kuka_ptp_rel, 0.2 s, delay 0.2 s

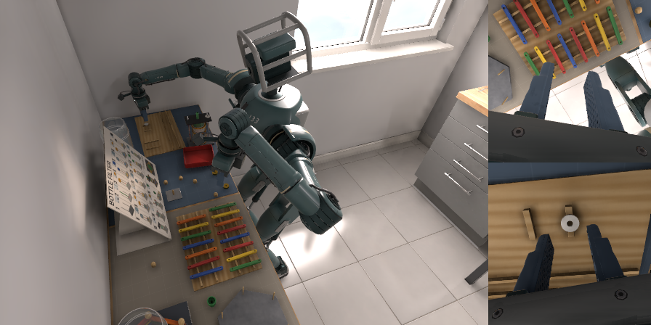R joints 85 65 -90 66 -90 85 -10, 495 -521 63, 0 0 -100, 19 -98 0, 36. L joints 136 73 -90 120 -55 110 16, 303 287 340, 13 -11 -98, -65 -76 0, 32. Torso joints 333. Base. Camera 461 874 979, -26 -68 -69, -94 34 2

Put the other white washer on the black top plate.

R: PTP_REL {A1 -0.62, A2 -0.10, A3 -0.09, A4 -0.21, A5 0.05, A6 -0.69, A7 -0.11}
